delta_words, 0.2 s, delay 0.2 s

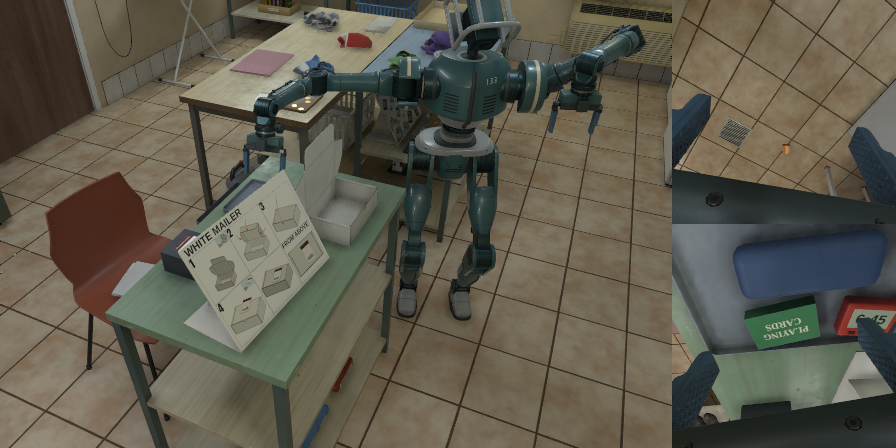R -235 981 1562, -8 95 -31, 97 0 -25, 110. L 725 819 1555, 0 100 0, 100 0 -7, 110. Base. Camera 1964, 0 61 79, 100 0 0

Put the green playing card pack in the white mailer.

R left 9 near 11 tipnear 1 L right 0 B500500500
